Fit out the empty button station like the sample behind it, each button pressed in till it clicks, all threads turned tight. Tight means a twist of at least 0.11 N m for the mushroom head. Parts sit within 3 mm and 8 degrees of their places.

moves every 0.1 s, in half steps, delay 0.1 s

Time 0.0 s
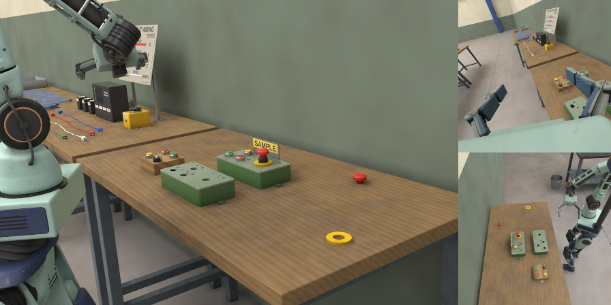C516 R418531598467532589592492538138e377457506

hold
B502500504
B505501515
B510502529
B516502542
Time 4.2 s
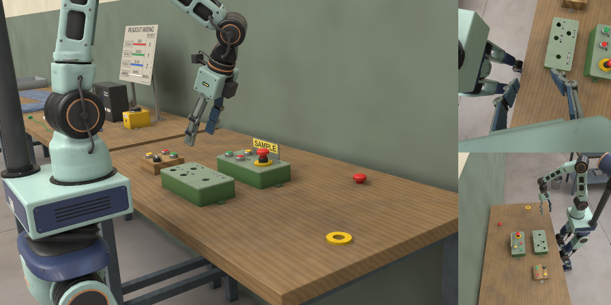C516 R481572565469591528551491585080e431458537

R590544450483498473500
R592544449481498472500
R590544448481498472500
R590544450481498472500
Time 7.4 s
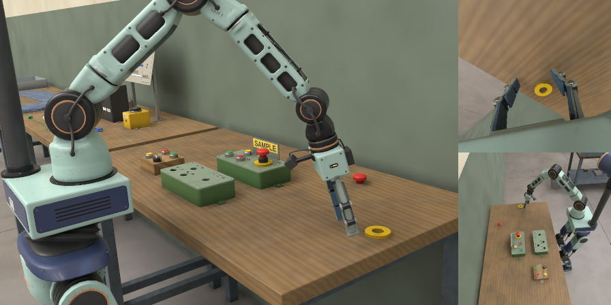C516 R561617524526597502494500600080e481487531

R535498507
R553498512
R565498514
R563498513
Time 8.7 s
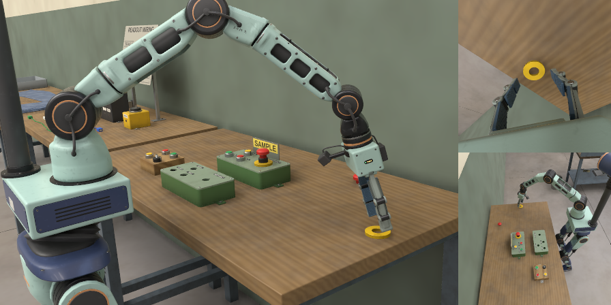C516 R580617528526597501494500600080e490500534

R499522502500500500490
R501522503
R502516501500500500496
R500510500
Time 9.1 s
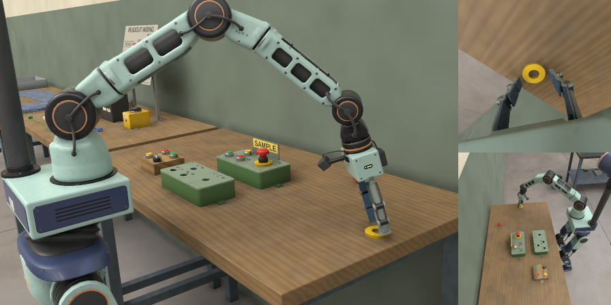C516 R580621528526597501494500600070e491502534

R500508500
hold
hold
R500498500500500500487
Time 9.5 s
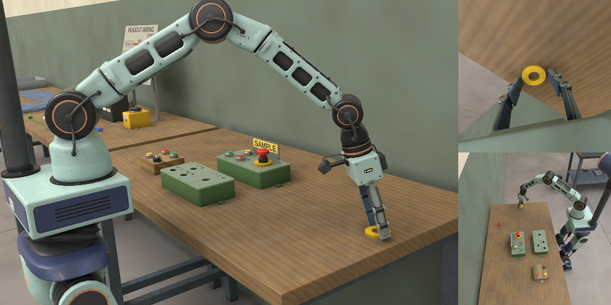C516 R580622528526597501494500600066e492503534

hold
hold
hold
hold
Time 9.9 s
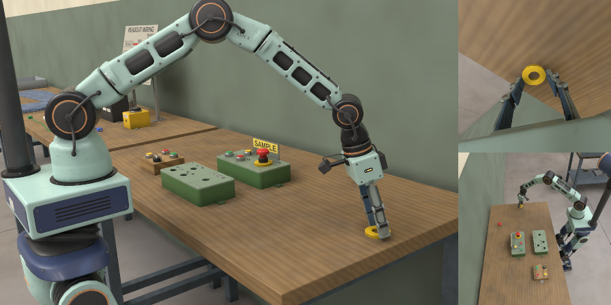C516 R580622528526597501494500600057e491503534

R500500500500500500495
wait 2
R500478500
R499454502
R496422503
R491398504500498500500
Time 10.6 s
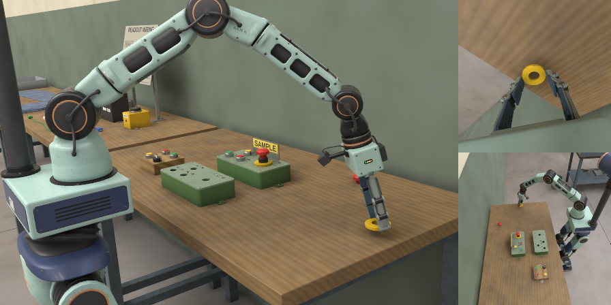C516 R580615528526597502494500600057e490500535

R482386513500496500500
R471392521499494502500
R454418532499494502500
R437448546501494503500
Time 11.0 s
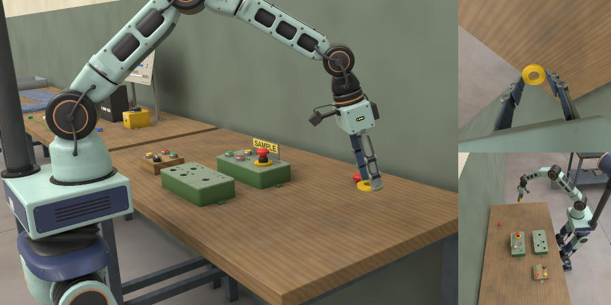C516 R575592532527596502490500600057e480486536

R421476560502494501500
R410494568500494500500
R404502572499492502500
R405500570501492503500
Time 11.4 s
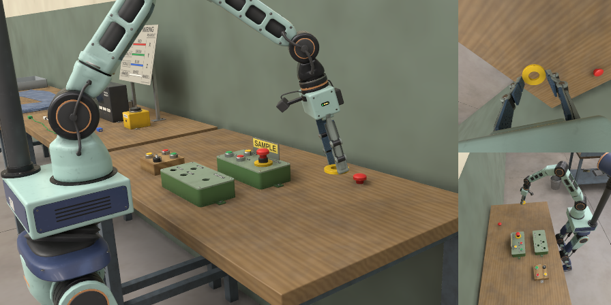C516 R557587545527596504486500599057e465474540

R402500571501494503500
R402500571499492502500
R404500572499492502500
R402500571501492503500
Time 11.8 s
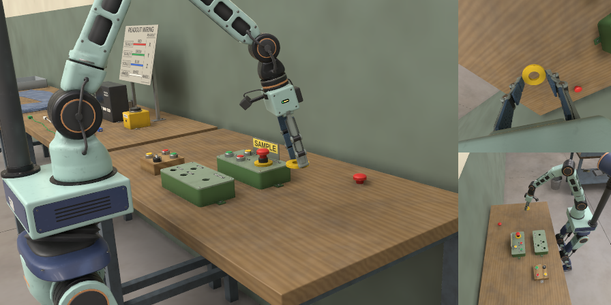C516 R536587561526596505480501598057e451466544

R403500569502494501500
R405500570500494500500
R404500572499492502500
R404500572501492503500
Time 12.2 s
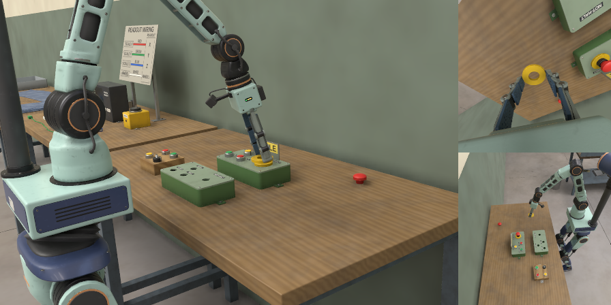C516 R514587577526596506475501597057e437461546

R405500570501492503500
R405500570499492502500
R405500570500494500500
R408504567
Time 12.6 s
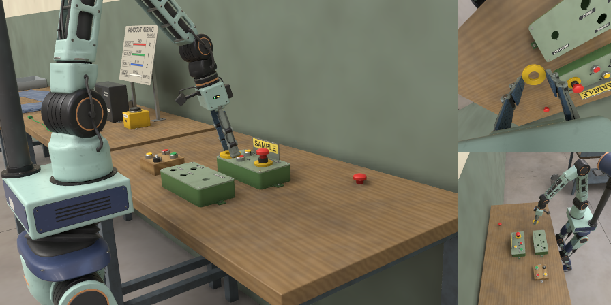C516 R493587593525597507469501595057e428459546

R422508558502498501500
R437512546
R461518527
R480520512
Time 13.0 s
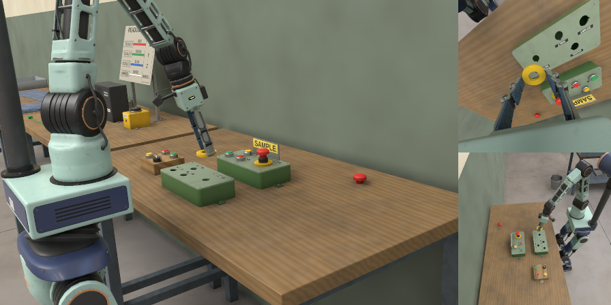C516 R477589605525596508468500595057e423459548

R495512504
hold
R500500500
hold
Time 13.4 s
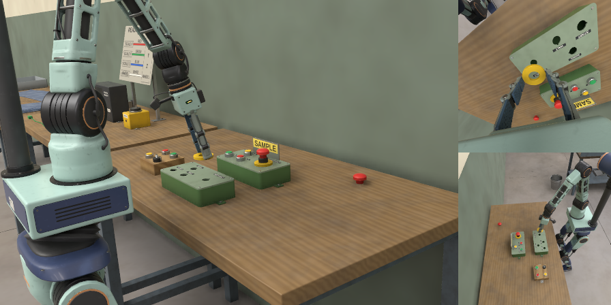C516 R475591605525597508468500595057e424459550

hold
hold
R503526504
R503554506
R503564506
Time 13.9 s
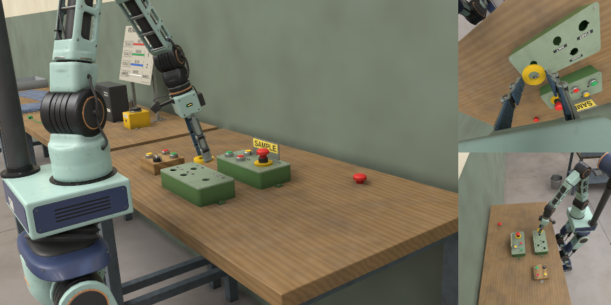C516 R476595606525597508468500595057e425460552

R499560502
R498542499
R500526500
R500514500
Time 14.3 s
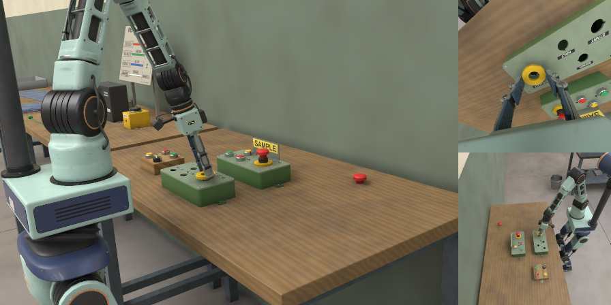C516 R476607607525597508468500595057e428465563

hold
R500502500
hold
hold
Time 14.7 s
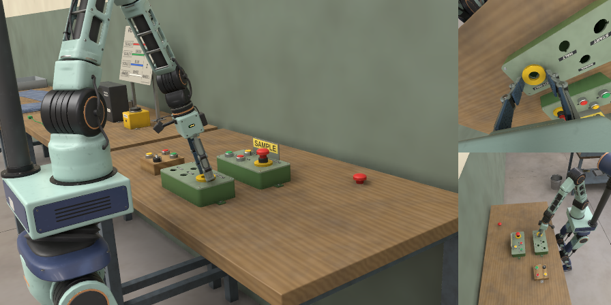C516 R476608606525597508468500595057e429466565

hold
R500498500500500500513
hold
hold
hold
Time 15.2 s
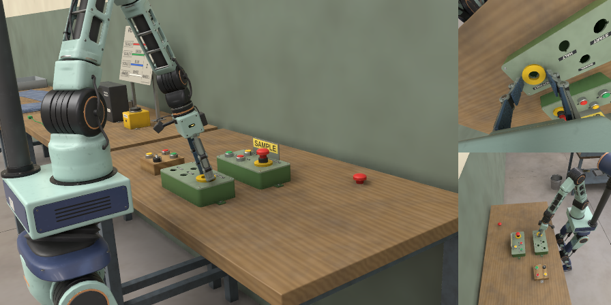C516 R476608607525597508468500595065e429466565

hold
hold
R496482503500500500478
R492464511500498500500
R474460536500494500500
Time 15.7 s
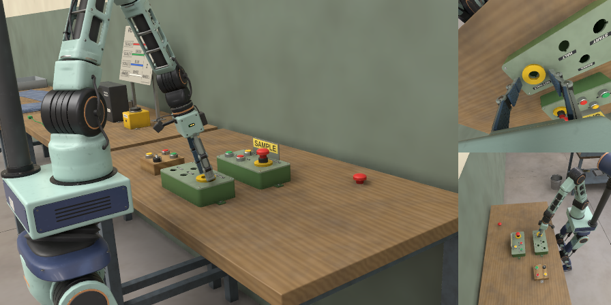C516 R476607607525597508468500595070e428465564

R458468564500490500500
R447482583499482497500
R440494593500476496500
R436500597502474496500
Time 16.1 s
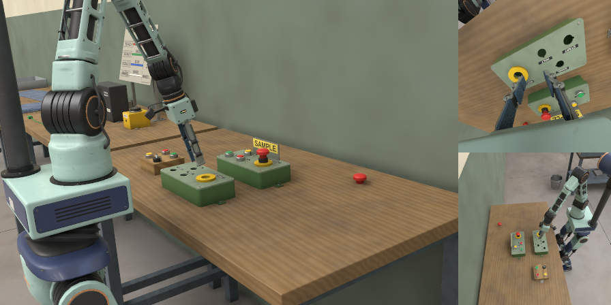C516 R467599619525596510460500592048e424464563

R435502599503472499500
R436502597503472499500
R436500595504472497500
R436500595504472497500
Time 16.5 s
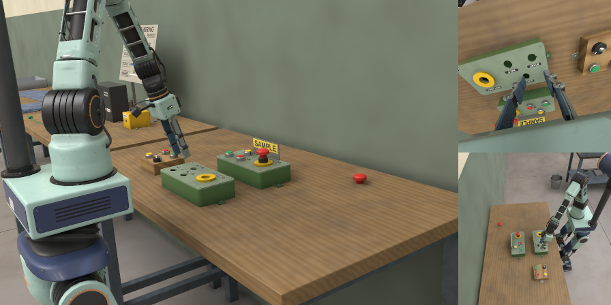C516 R453600641524596516442501582048e420468572

R436500597504472497500
R437502594504474497500
R440502588503476499500
R448506579504484500500
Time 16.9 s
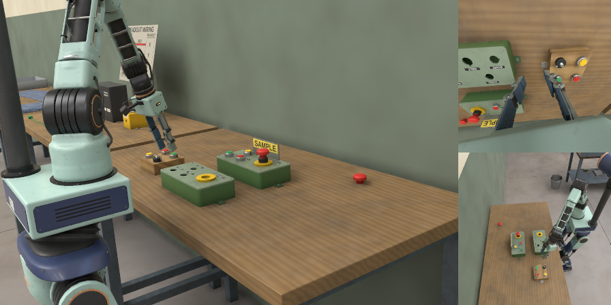C516 R439600662522595522427501568048e417474582

R461512561503492499500
R476518537502496501500
R489520517
hold
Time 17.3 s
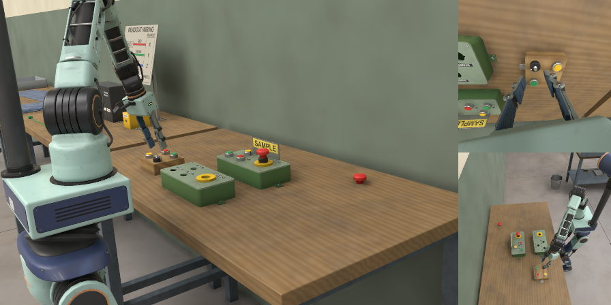C516 R430602676520595525421501562048e415480590

R500502500
hold
hold
hold
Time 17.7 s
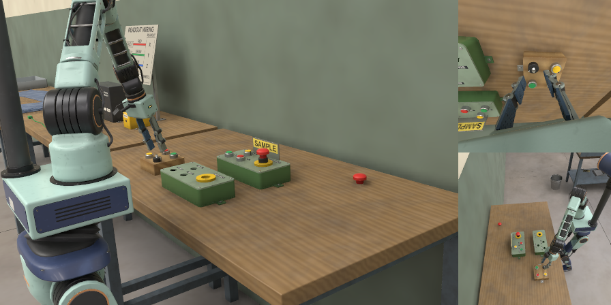C516 R429604676520595525421500562048e414481591

R498518499500498500497
R496536498500498500494
R498538499
R498526499500500500496
